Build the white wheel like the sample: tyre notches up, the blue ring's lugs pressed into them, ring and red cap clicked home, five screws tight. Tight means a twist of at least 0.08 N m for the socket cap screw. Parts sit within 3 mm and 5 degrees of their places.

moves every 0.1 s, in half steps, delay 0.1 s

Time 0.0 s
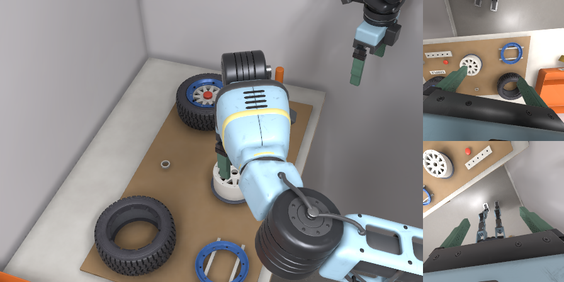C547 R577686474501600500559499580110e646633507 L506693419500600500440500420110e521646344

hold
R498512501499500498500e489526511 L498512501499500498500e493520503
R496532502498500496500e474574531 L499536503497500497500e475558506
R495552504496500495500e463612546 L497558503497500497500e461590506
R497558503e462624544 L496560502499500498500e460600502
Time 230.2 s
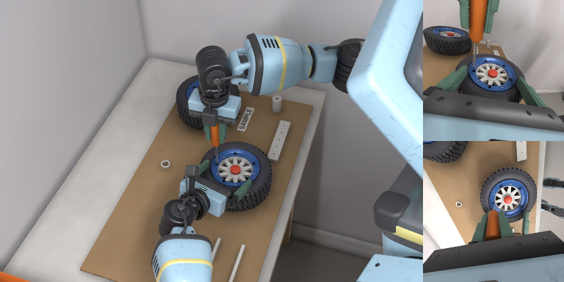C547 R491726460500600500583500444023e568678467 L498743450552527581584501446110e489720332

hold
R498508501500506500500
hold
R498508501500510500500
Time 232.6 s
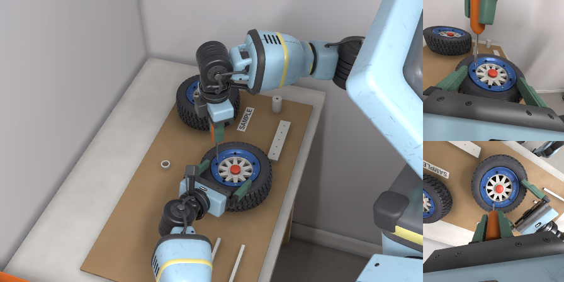C547 R493722459500600500559500419022e569676469 L498743450552527581584501446110e489720331

R535492475500398500500
R541498470500398500500
R546502466500396500500
R544502466500398500500
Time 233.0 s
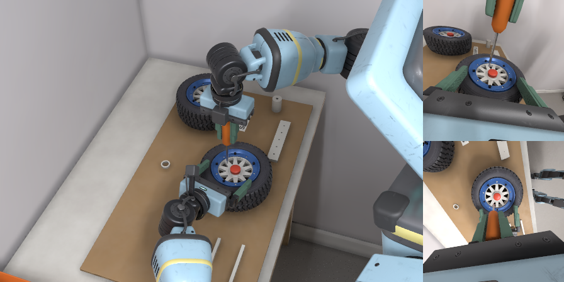C547 R501721454499600500597501476022e575676476 L498743450552527581584501446110e489720331

R539502471501398497500
R533502476501398497500
R521500484500398500500
R513500490500398500500
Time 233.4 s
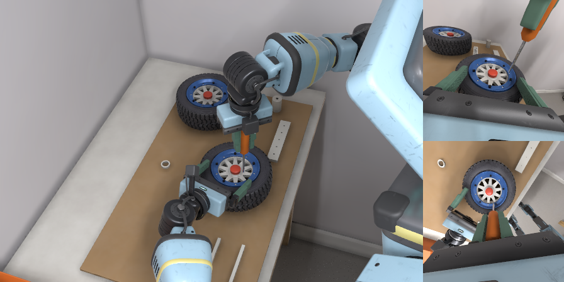C547 R509721447500600500586500551022e578677480 L498743450552527581584501446110e489720331

R505502496500398500500
R500502500500398500500
R499500503500398500500
R499500503500404500500
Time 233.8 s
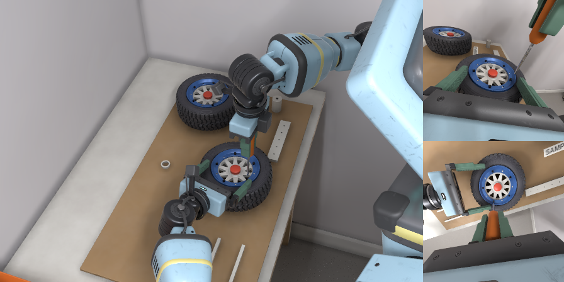C547 R510721446500600500515500599022e579676480 L498743450552527581584501446110e489720331

R498500501500440500500
R498500501500480500500
hold
R498502501500500500500
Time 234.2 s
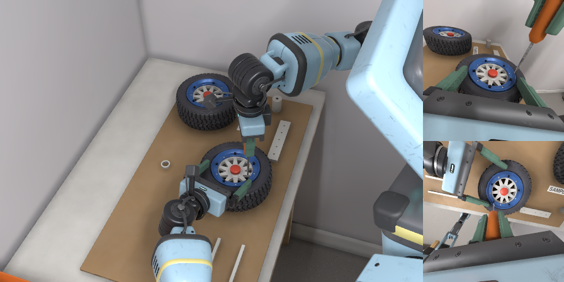C547 R510721447500600500489500599022e579676480 L498743450552527581584501446110e489720331

hold
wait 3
R499512503
R499522503
R499522503
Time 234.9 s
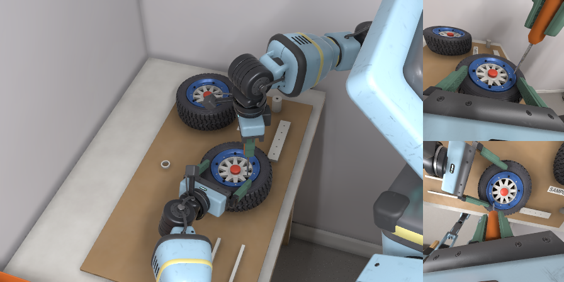C547 R510722447500600500489500599022e579677481 L498743450552527581584501446110e489720331

R499516503
R498512501
R498510501500506500500
R498506501500544500500
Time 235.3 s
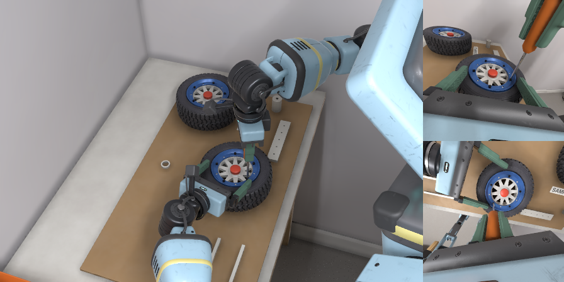C547 R510726447500600500489500599022e579679481 L498743450552527581584501446110e489720331

R499504503500586500500
R501504502500604500500
R499504503500606500500
R499504503499608498500
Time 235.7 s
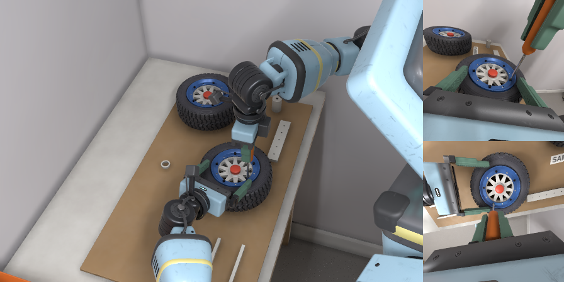C547 R510726447499600500550501586022e579680481 L498743450552527581584501446110e489720331

R499504503499608498500
R501504502500608500500e499514498
R500504500500606500500
R499504503499606498500
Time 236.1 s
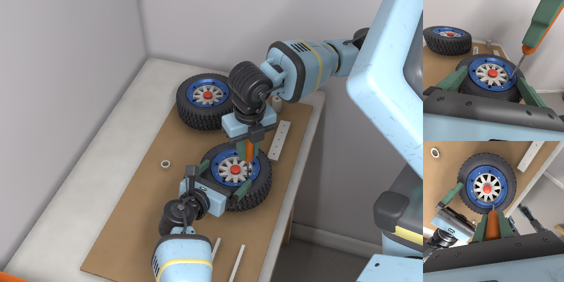C547 R510726447499600500598501522022e579682480 L498743450552527581584501446110e489720332

R499504503499608498500
R499504503499610498500
R500504500500606500500
R500504500500608500500
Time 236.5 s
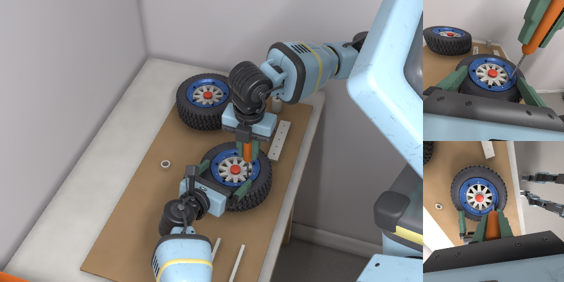C547 R510726447500600499583500444022e579683480 L498743450552527581584501446110e489720332

R498504501499608498500
R499504503499606498500
R499504503500600500500
R501504502500562500500
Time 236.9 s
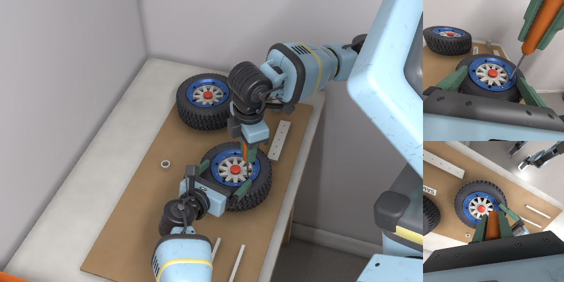C547 R510726447500600500507500400022e579684480 L498743450552526581584501446110e489720332

hold
hold
hold
R498496501502490499500
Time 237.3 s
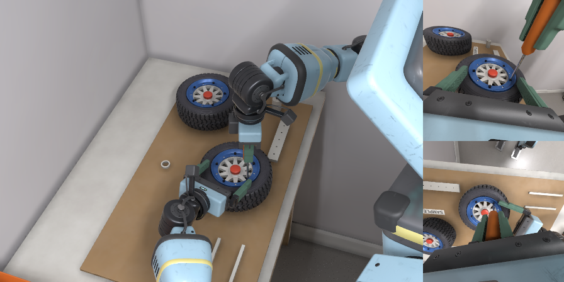C547 R510726447500600500498500400022e579684480 L498743450552526581584501446110e489720332

R498490501502472499500
R499490503500440500500
R499496503500412500500
R499500503500398500500
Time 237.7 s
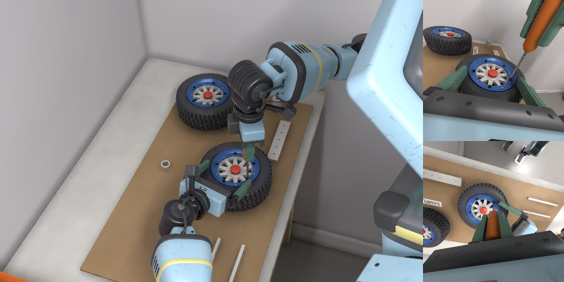C547 R510724447500600500540500408022e579683480 L498743450552527581584501446110e489720331

R500500500500396500500
R500502500500398500500
R498502501500396500500
R498500501500396500500
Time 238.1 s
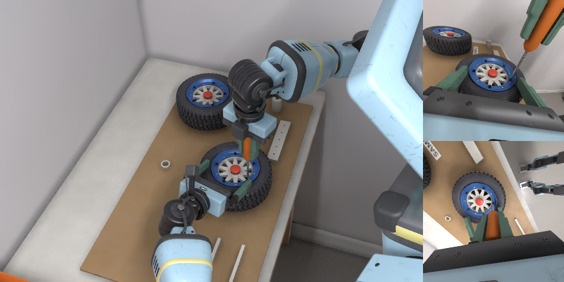C547 R510725447500600500593500464022e579681480 L498743450552527581584501446110e489720331

R498500501500396500500
R498500501500398500500
R499500503500396500500
R501500502500396500500
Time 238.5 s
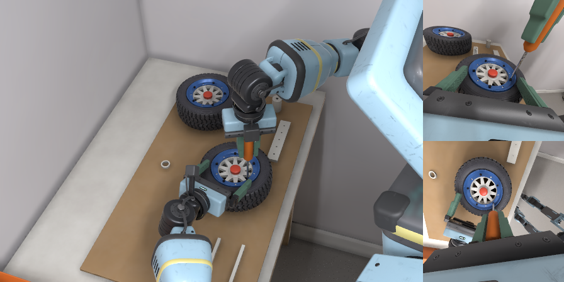C547 R510724447500600500595500532022e579680480 L498743450552527581584501446110e489720331

R500502500501396502500
R498500501501396502500
R498500501500396500500
R498500501500396500500
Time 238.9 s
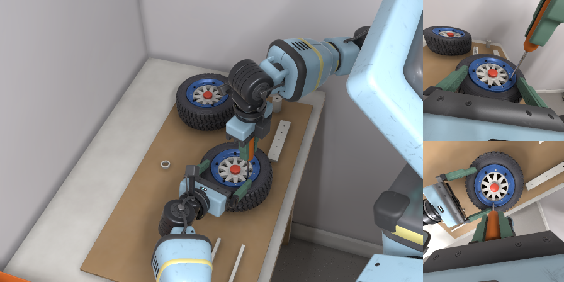C547 R510724447500600500544500590022e579679480 L498743450552527581584501446110e489720331

R498502501500402500500
R500508500502440499500
R500516500500486500500
R498512501500544500500
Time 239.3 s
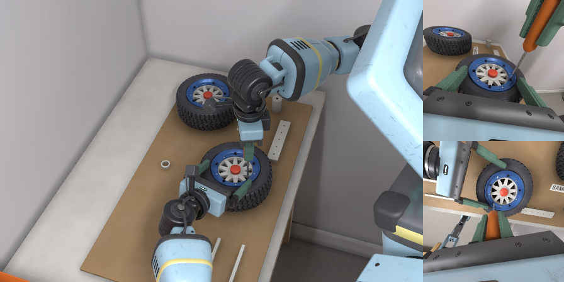C547 R510726447500600500490500599022e579679480 L498743450552527581584501446110e489720332

R499508503499590498500
R499506503499608498500
R501506502500612500500
R501506502500612500500
